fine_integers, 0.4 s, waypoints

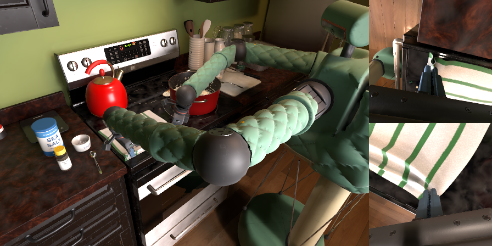R 507 502 930, 19 16 -97, 64 -76 0, 3. L 509 738 930, 0 -20 -98, 100 0 0, 2. Camera -168 1075 1628, 59 -56 -59, -68 -74 2
50728,50215,93032,-28496,-10416,-3628,296,50877,73817,92991,21132,21163,-2165,219

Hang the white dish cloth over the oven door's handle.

50846,50390,95701,-28514,-10427,-3600,546,50791,73799,95526,21153,21181,-2156,0
